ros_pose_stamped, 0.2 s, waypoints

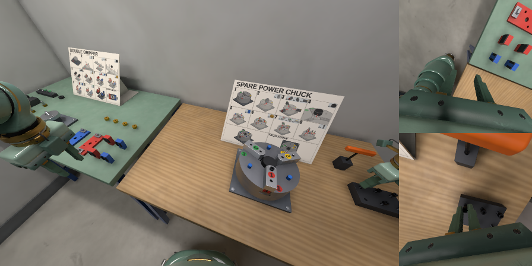R 359 -608 60, 0 -1 -100, 15 -99 1, 12. L 348 376 196, -1 0 -100, 99 -17 -1, 42. Base. Camera 153 0 538, 69 1 -72, 1 -100 0
right_pose: {position: {x: 0.3590, y: -0.6084, z: 0.0598}, orientation: {x: 0.997, y: 0.073, z: -0.002, w: 0.003}}
right_gripper: {position: 0.0120}
left_pose: {position: {x: 0.3481, y: 0.3755, z: 0.1963}, orientation: {x: -0.764, y: -0.645, z: 0.003, w: 0.001}}
left_gripper: {position: 0.0416}
base: {forward: 0.0000, left: 0.0000, turn_left: 0.000}

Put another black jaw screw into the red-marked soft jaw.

right_pose: {position: {x: 0.3582, y: -0.5985, z: 0.1033}, orientation: {x: 0.994, y: 0.108, z: -0.002, w: 0.003}}
right_gripper: {position: 0.0004}
left_pose: {position: {x: 0.3479, y: 0.3760, z: 0.1964}, orientation: {x: -0.764, y: -0.645, z: 0.003, w: 0.001}}
